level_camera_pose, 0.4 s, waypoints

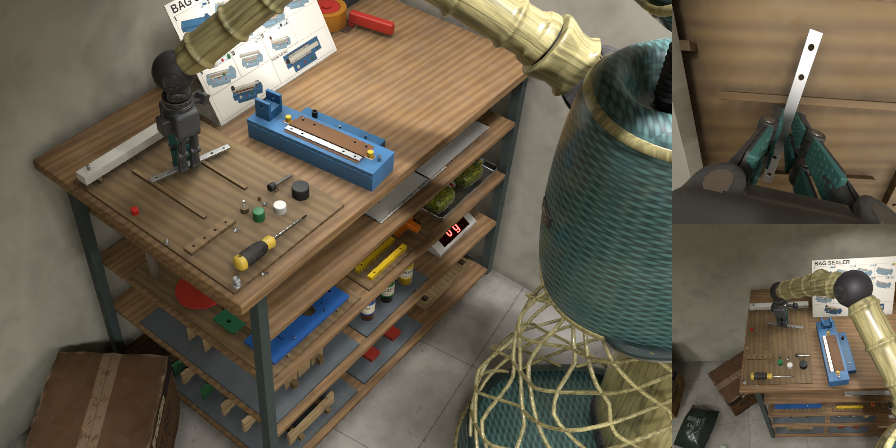R -324 1240 1462, -1 100 0, 60 0 -80, 13. Base. Camera 1276, 0 70 71, 100 0 0
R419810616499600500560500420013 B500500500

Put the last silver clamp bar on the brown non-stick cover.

R433790619499600501541501409008
